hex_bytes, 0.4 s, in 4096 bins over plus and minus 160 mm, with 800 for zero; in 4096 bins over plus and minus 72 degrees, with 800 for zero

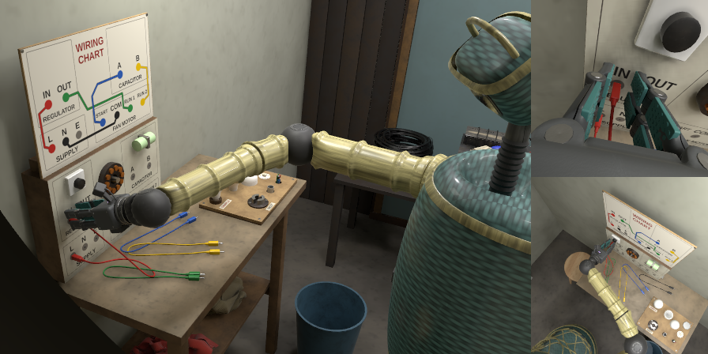R -418 720 1085, -85 37 38, 41 0 91, 26. Camera 907, 2 48 88, 100 -5 0

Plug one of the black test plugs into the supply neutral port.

7B795B63B7B774E871C47
